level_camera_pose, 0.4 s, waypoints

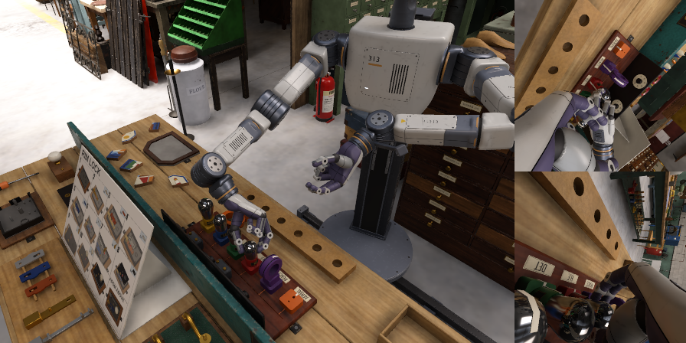R -56 709 602, -1 70 -71, 97 17 16, 29, tips 10 22 124, 25 66 125, 8 67 125, -10 43 56, -22 41 51. L 109 554 687, -87 -24 -42, 16 -96 22, 45, tips 15 -17 124, 24 -76 125, 7 -77 126, -10 -40 66, -21 -39 59. Base. Camera 794, -3 61 79, 100 6 0
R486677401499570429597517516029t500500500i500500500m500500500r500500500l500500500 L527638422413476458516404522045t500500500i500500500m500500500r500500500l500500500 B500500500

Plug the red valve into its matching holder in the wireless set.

R486676401498571430597518515015t508543481i497480493m497479490l501499501 Lt500501500 B500501500
